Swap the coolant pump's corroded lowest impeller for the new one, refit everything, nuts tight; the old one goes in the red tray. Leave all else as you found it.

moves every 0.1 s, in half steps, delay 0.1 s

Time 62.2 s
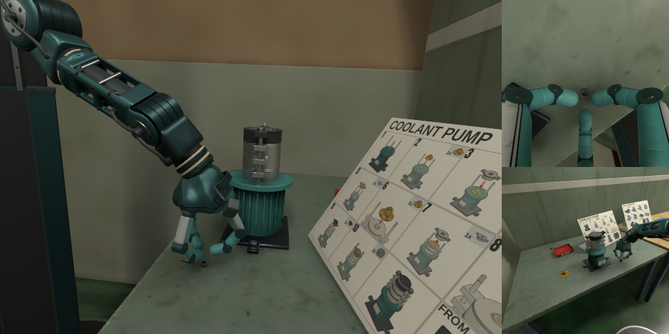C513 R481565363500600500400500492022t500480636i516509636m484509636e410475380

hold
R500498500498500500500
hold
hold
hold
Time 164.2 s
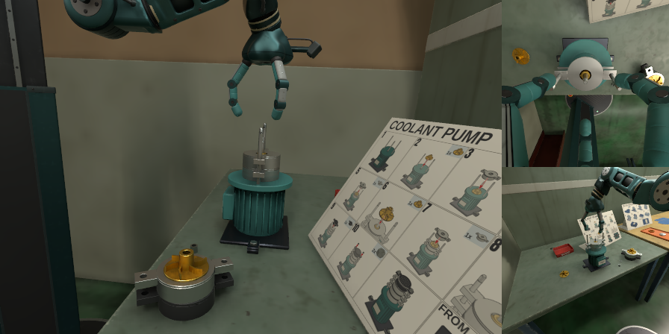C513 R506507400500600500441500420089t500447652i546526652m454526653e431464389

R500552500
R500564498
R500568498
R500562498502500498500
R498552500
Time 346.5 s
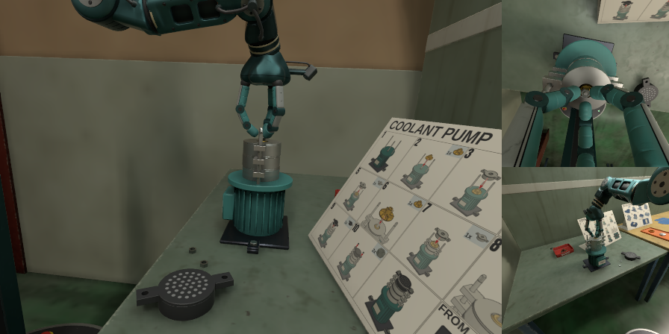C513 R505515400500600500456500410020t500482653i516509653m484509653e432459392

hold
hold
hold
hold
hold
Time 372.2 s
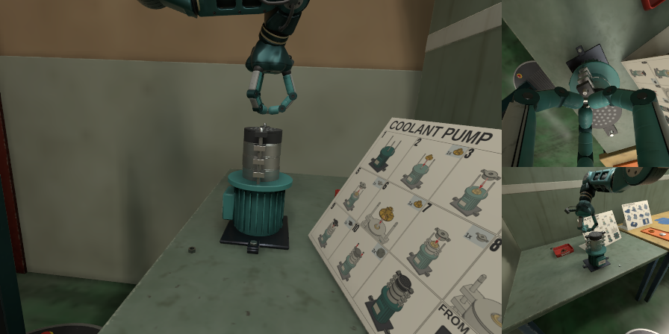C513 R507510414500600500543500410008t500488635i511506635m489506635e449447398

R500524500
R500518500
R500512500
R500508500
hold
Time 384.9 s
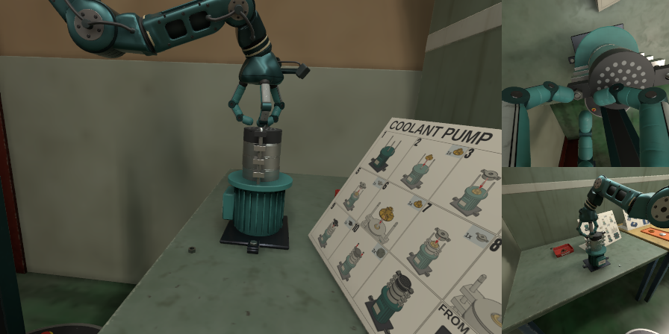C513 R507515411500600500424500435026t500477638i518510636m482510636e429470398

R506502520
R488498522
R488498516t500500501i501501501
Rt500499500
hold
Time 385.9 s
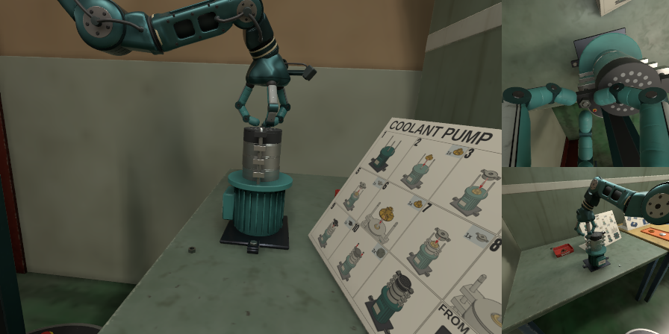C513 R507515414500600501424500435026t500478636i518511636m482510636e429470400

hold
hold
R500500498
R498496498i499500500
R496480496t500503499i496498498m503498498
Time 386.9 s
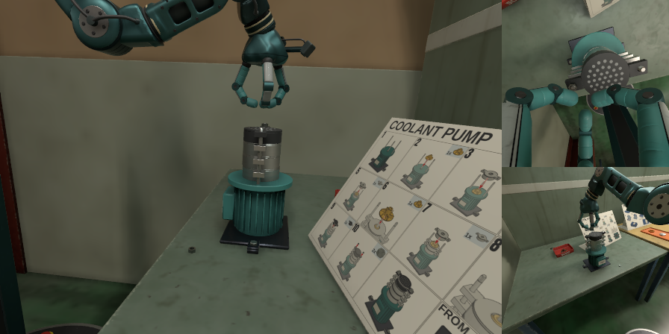C513 R503503406501600501418501442022t500480637i516509636m483510636e427471397

R439490423500530502500
R431502413498534502500
R428514409498534502500
R429530413500532502500
R441554427500528500500
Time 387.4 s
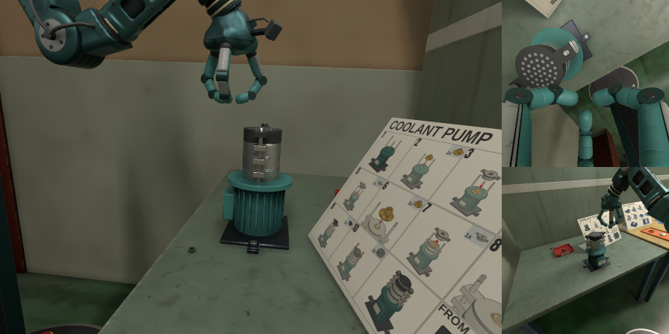C513 R485504384500600501405500468023t500480636i517510636m483510637e412479390

R455578443498524500500
R469598463498516502500
R480610478498508502500
R488618488500504500500
R492620492500504498500
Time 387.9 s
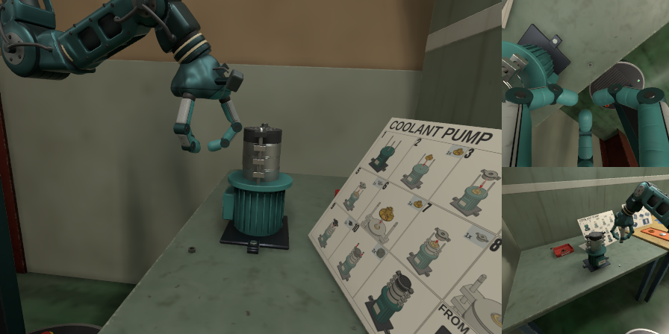C513 R477530375499600501402499481023t500480636i517510636m483510637e399484391

R492620494
R492614496498502498500
R494600496498502498500
R496580498500502498500
R498556498
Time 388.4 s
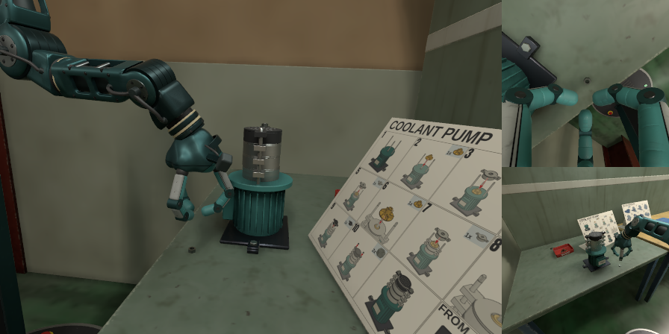C513 R475557373500600500401500483023t500480636i517510636m483510637e397485391

R498534500500502500500
R500516500
hold
hold
hold
hold
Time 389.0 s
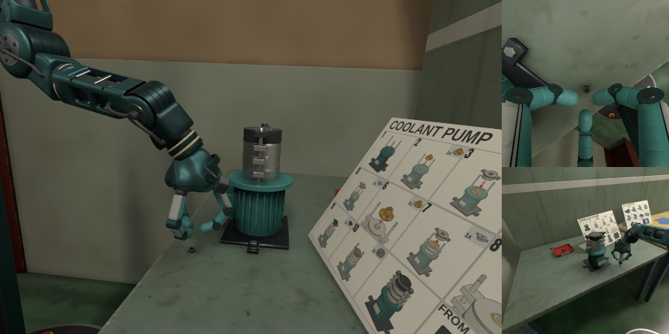C513 R475562373500600500401500484023t500480636i517510636m483510637e398484391

hold
R498498502
hold
hold
hold
R498516502
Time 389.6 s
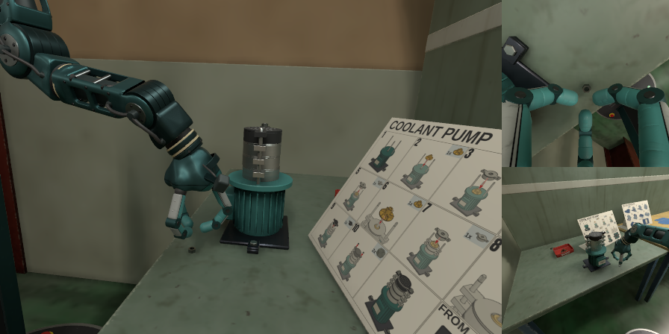C513 R475562374500600500401500484023t500480636i517510636m483510637e398484391

R496530502498504500500
R494540502
R496540500500504498500
R496534500
R498524500
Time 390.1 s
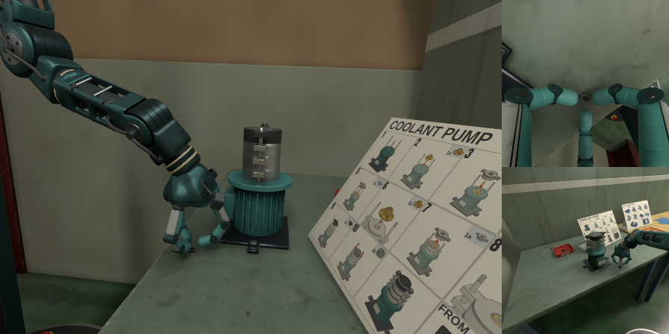C513 R474571374500600500401500487023t500480636i517510636m483510637e400484390

R498512500
R500504500
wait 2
Rt500503500i498499500m502499500
Rt500506500i496498500m504498500
hold
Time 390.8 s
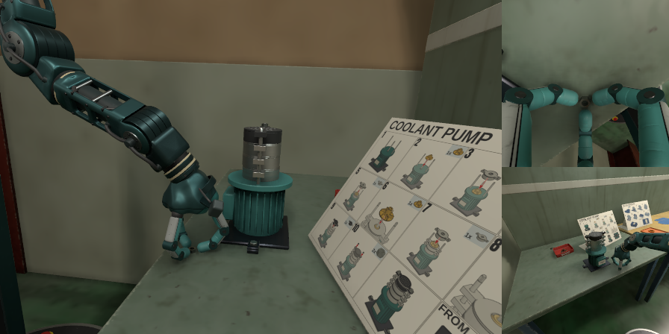C513 R474572374501600500401501487020t500482636i516509636m484509636e401484390

Rt500504500i496498500m504498500
Rt500504500i496498500m504498500
Ri496498500m504498500
Rt500499500i500500501m500500501
Rt500501499i497498498m503498498
Rt500503496i494497495m506497495
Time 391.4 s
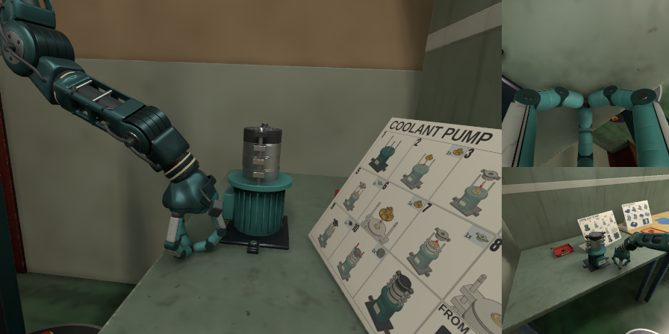C513 R474572374501600500401501487010t500487636i512507636m488507636e401484390

Rt500506496i492495494m508495494
R500498500m507496495
R502482500i493496495
R504464500500498500500
R506438502500492500500
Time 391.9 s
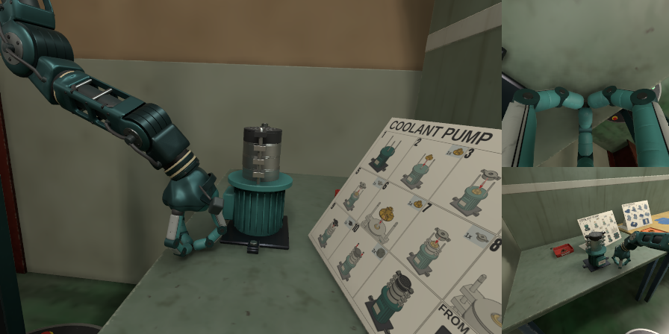C513 R474569374501600500401501486008t500488635i511506636m489506635e399484391

R506418504500488500500
R510398502500486500500
R510388502500484502500
R512382502500484502500
R512380504500482502500
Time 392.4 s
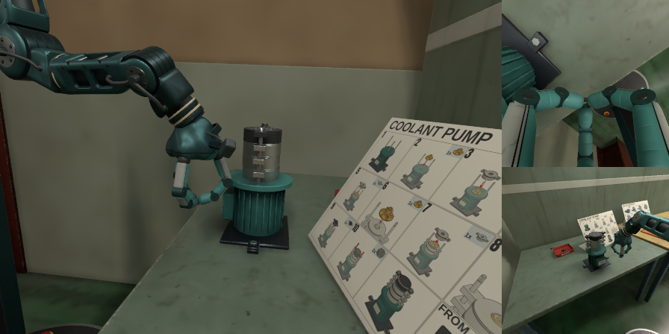C513 R476543375501600500404501474008t500488635i511506636m489506635e396485392

R516380504500480502500
R520382506500474502500
R530390511502458502500
R542404517502442502500
R556428521500422502500
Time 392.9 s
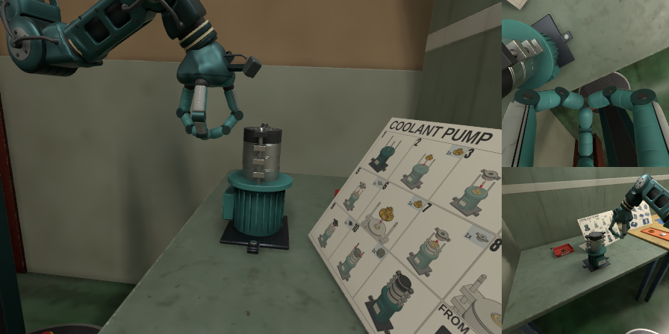C513 R482514377500600500417500445008t500488635i511506636m489506635e409480387

R564454525500410500500
R568476527502404500500
R566490529502406500500
R558496527500416500500
R548498521500430500500
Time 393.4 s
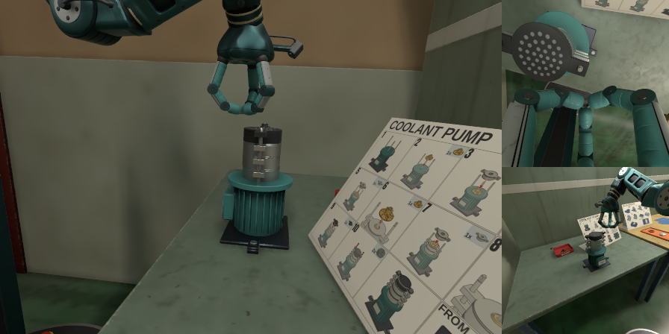C513 R499507384500600500484500401008t500488635i511506636m489506635e433464383

R534500515500448500500
R522500510502466500500
R510500506502484500500
hold
hold
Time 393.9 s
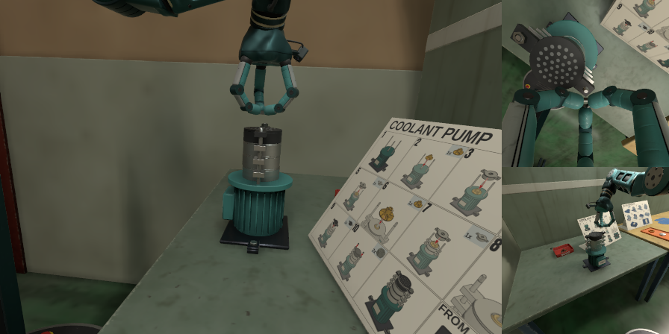C513 R504507386500600500511500401008t500488635i511506636m489506635e442455383

R500512498
R502524500
R502528500498500500500
R502524500
R500518500
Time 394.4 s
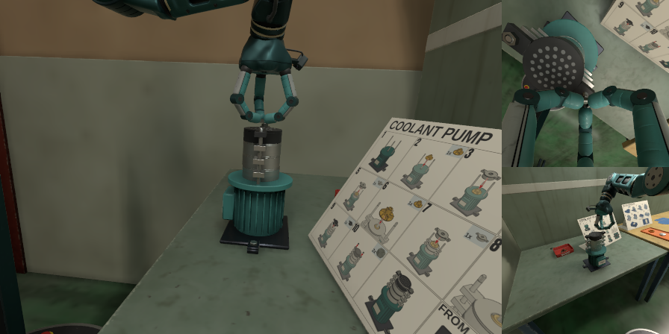C513 R504512386500600500511500401008t500488635i511506636m489506635e442455383

R500512500
R500506500
R500502500
hold
hold
R500500500500536500500
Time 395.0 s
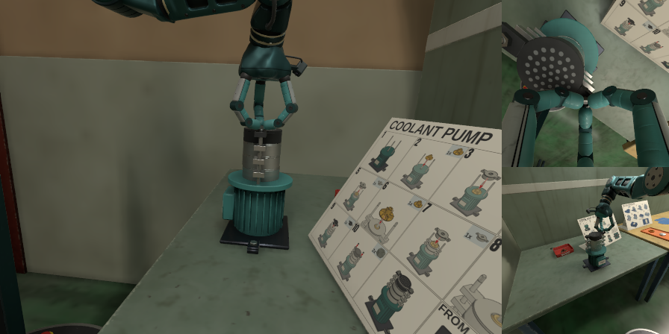C513 R504514386500600499511499401008t500488635i511506635m489506636e442455383

R500502500500572500500
R500502498502588498500
R500502498500590498500
R500502498500590500500
R500502498500590500500
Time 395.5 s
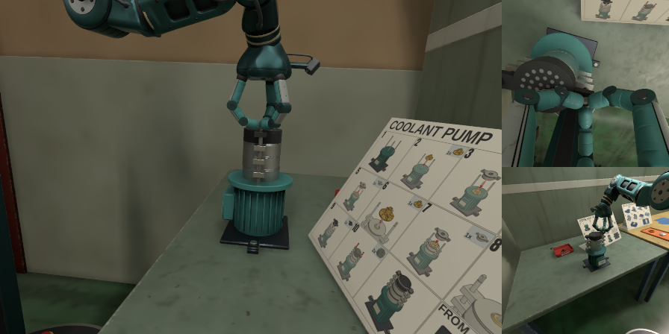C513 R504514386500600499448499414008t500488635i511506635m489506636e431467386

R500502498500590498500
R498502498500590498500
R498502498500590500500t500504498m507495494
R498502498500582500500
R500500500500552500500
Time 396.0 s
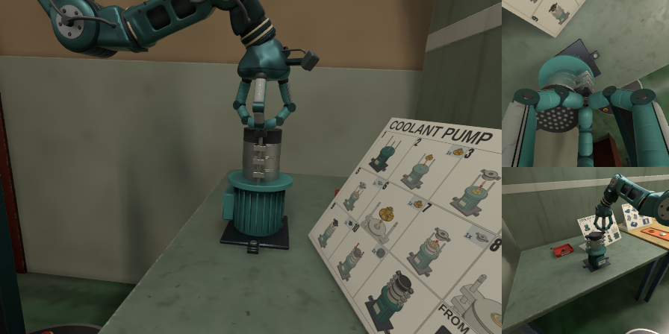C513 R504514386500600500402500479008t500488635i511506635m489506636e423473392

R500500500500520500500
R500500498500504500500
hold
Rt500503498i495497496m505496496
R500502498500498500500t500501500i498499499m502499499
R500502498500496500500t500499500i501500500m499500500
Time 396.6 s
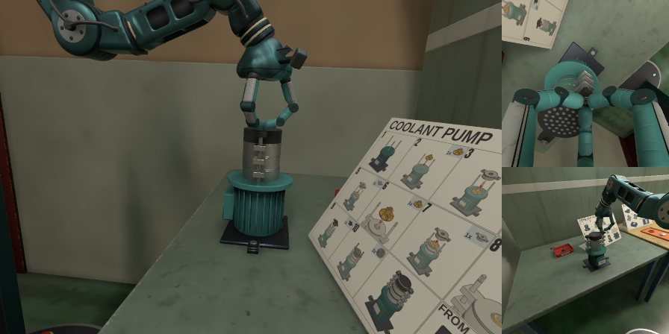C513 R504514386500600500400500494008t500488636i511506635m489506636e423473393

R498502498500494500500t500498500i501501500m499501500
R498502498500488500500t500498500i502501500m498501500
R498502498500452502500t500497500i503502500m498501500
R500500500500422502500t500494500i505503500m495503500
R502498500500438498500t500492500i505503500m494503500
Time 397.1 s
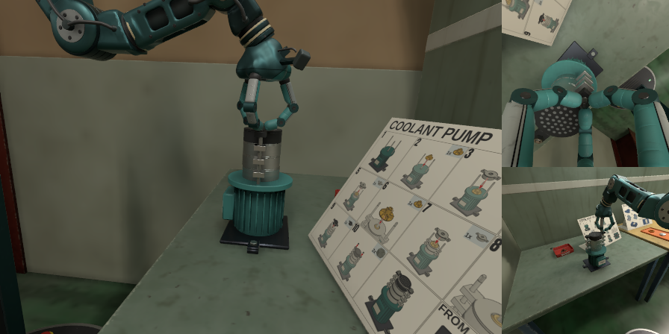C513 R504514386500600499404500471014t500484636i513508635m486508636e425472390

Ri504503501m496502500
Rt500498501m498501501
hold
R500500500500492502500t500505500i498499500m502499500
R500500500500454502500t500503499i498499499m502499499
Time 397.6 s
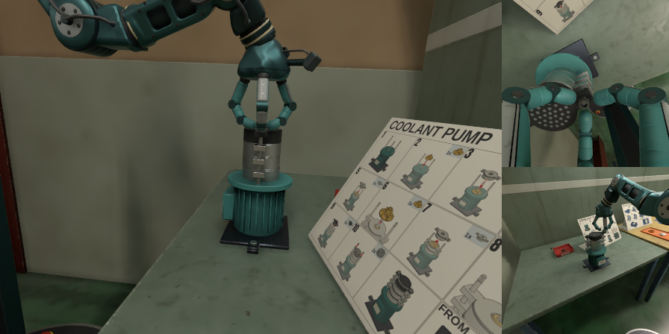C513 R504514386501600500412500452025t500478637i518510636m482510636e425472389

R500500500500414500500t500507496i492495495m508495495
R500500498500392500500t500501499i499499499m501499499
R502500500500386500500t500504498i495497497m506497497
R502498500500386500500t500507497i492495495m509495495
R502498502500388500500m509495495
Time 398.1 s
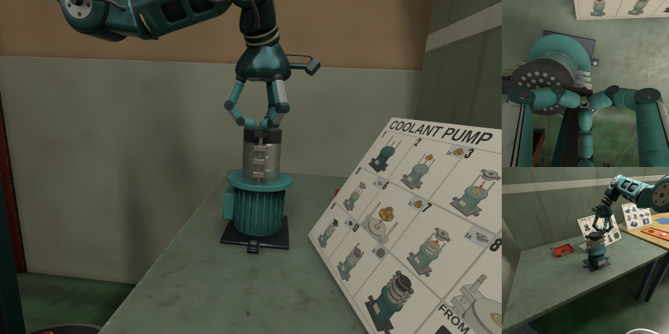C513 R504514386501600499476499403013t500484634i512507633m487507634e437461384

R500498502500390502500t500497503i504502504m496503504
R500500502500396502500i505503504m495503504
R498500502500430502500t500496503i506503505m494504505
Ri503502502m497502502
R500500500500496500500t500499500i501500500
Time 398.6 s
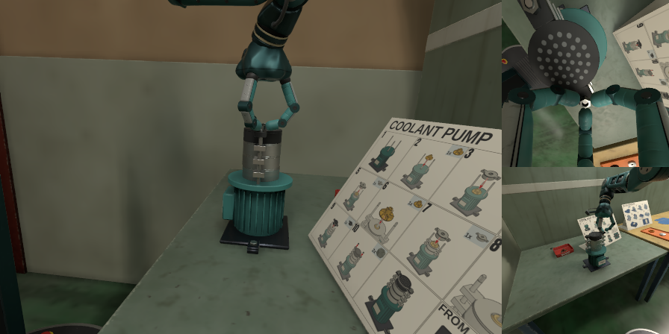C513 R504514386500600499553499416020t500482637i516509637m484509637e450444384

R500500500t500501499i499499499m501500499
Rt500504499i497498499m503498499
R500500500500502500500t500506499i495497499m505497499
R500500500500504500500t500505500
R500500500500504500500t500504500i496497500m504497500
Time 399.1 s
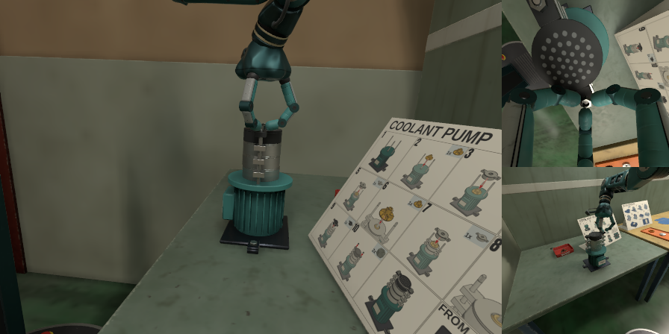C513 R504514386500600500553499415013t500486636i513508637m487507636e449445384

R500500500500510500500t500499500i499500500m501500500
R500502500500542500500t500502498i496498497m503498497
R500502498500580500500t500504496i493496494m507496494
R500502500500604500500t500507495i492495493m508495493
R500500500502612498500t500506496i493496495m507496495
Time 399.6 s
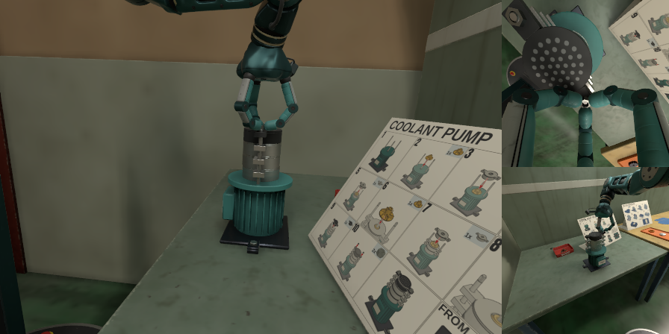C513 R504514386500600499516499401009t500487636i511506635m489506635e441456384

R498500500502614498500
R498500500500614498500m507496496
R498502500500612500500
R500502500500612498500
R500502500500612498500
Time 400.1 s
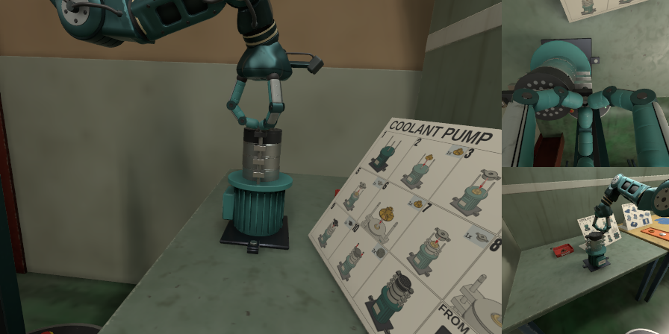C513 R504514386500600500424500435008t500487636i511506635m490506635e427471388

R500502500500610498500
R500502500500576498500
R500502500500532500500
hold
hold
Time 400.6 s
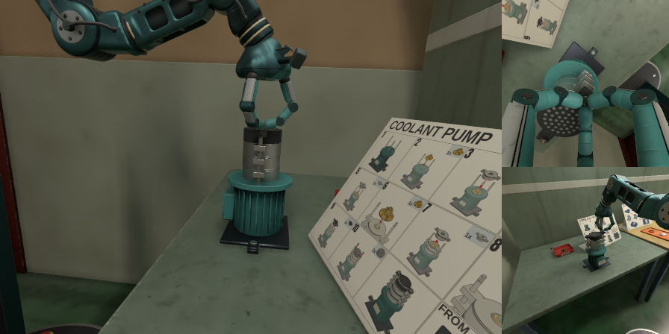C513 R504514386501600500400501494008t500487635i511506635m490506635e423474393

Rt500505497i495496497m505496496
R500502498500496500500t500502499i498498499m502498499
R500502498500494500500t500499500i501500500m499500500
R500502498500488500500
R500502498500454502500t500498500i502501500m498501500
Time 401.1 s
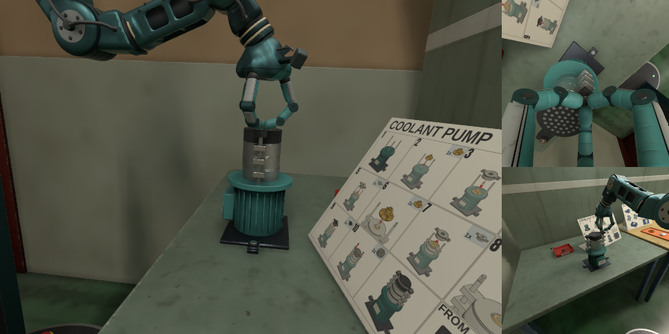C513 R504514386501600500400501491009t500486636i511506635m489506636e423473392

R500502500500422500500t500497500i503502500m498501500
R502500500500438498500t500495500i505503500m495503500
R500500500500474498500t500493501i505503501m493504501
Rt500495501i504503501
Rm497502501
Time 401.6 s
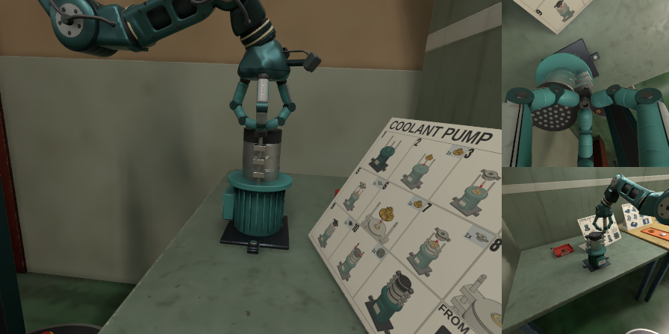C513 R504514386501600500412500453022t500480636i516509636m484510636e425472389

R498500500
R488500492
R480500484
R496500476
R522502472500500502500t500502499
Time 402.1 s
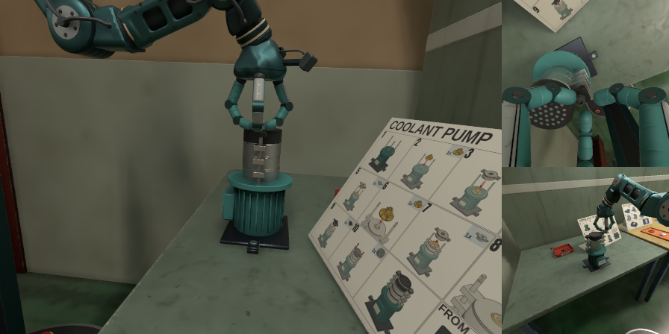C513 R502514384501600500412501453028t500476638i518510636m482511637e424473388

R538500497t500504499
R540498527t500502499
R515500548
R493498554t500499500m505497498
R463502531t500499500
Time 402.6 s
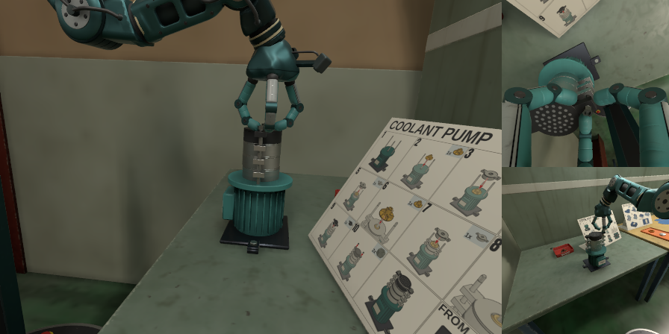C513 R507514388500600500412500453026t500479636i518510636m480512638e427470391

R450500501
R450504473
R477500456i495497498
R515498456i499499499
R543502463t500503499
